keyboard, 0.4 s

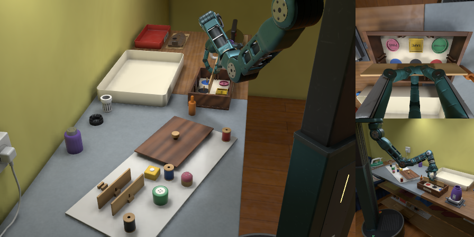R 151 703 1500, -5 100 5, -68 0 -74, 1, tips 0 -7 151, 6 3 151, -11 6 152. Base. Camera 1616, 0 53 85, 100 1 0

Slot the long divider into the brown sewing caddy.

> f7 s3 k2
